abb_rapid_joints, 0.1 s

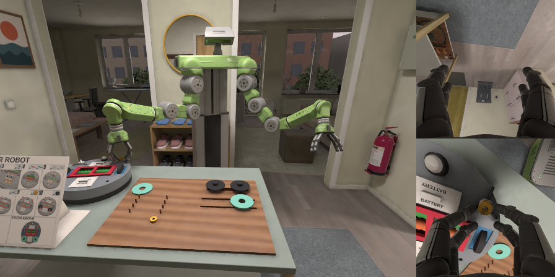R joints 64 8 80 17 130 134 -33, 285 -639 95, 1 0 -100, -16 99 0, 30, tips 18 -23 147, 18 23 147, -18 23 147, -18 -23 147. L joints 37 29 3 91 150 137 -8, 550 454 73, 41 -14 -90, 32 95 0, 126, tips 18 74 147, 18 -74 147, -18 -74 147, -18 74 147. Torso joints 641. Base. Camera 1327 -557 506, -89 33 -31, 35 94 -1
T_ROB_R: MoveAbsJ [64.2,8.3,79.8,17.3,130.2,134.0,-33.0], vmax, fine, tool0;
T_ROB_R: g_MoveTo 30.5;
T_ROB_R: Set_thumb [18.1,-23.4,146.8];
T_ROB_R: Set_index [18.4,23.1,146.6];
T_ROB_R: Set_middle [-18.4,22.7,146.8];
T_ROB_R: Set_ring [-18.4,-22.6,146.6];
T_ROB_L: MoveAbsJ [37.1,28.6,3.5,91.2,149.9,136.9,-8.3], vmax, fine, tool0;
T_ROB_L: g_MoveTo 126.1;
T_ROB_L: Set_thumb [18.4,74.0,146.6];
T_ROB_L: Set_index [18.4,-74.0,146.6];
T_ROB_L: Set_middle [-18.4,-74.0,146.6];
T_ROB_L: Set_ring [-18.4,74.1,146.5];
Set_torso [641.2];
Set_base [0.0,0.0,0.0];

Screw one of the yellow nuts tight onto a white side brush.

T_ROB_R: MoveAbsJ [64.1,5.6,82.0,18.2,129.4,134.6,-59.4], vmax, fine, tool0;
T_ROB_R: g_MoveTo 30.3;
T_ROB_R: Set_thumb [18.1,-23.5,146.8];
T_ROB_R: Set_index [18.4,23.1,146.5];
T_ROB_R: Set_middle [-18.4,22.3,146.9];
T_ROB_R: Set_ring [-18.4,-23.0,146.7];
T_ROB_L: MoveAbsJ [37.1,28.6,3.5,91.3,149.8,137.2,-8.4], vmax, fine, tool0;
Set_torso [640.4];
Set_base [0.0,0.1,0.0];
